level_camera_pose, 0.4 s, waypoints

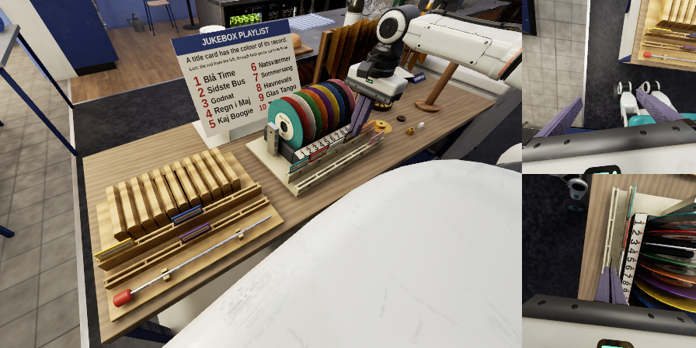R 273 381 505, -1 100 -1, -57 0 82, 2. L -343 236 -109, 0 100 0, 68 0 74, 128. Base. Head -41 49. Camera 1298, 0 75 66, 100 0 0
R568595376499600499443500582002 L414559223500600500568500574128 B500500500 E500500

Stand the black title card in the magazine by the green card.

R583599384500600500448500585000 E500499
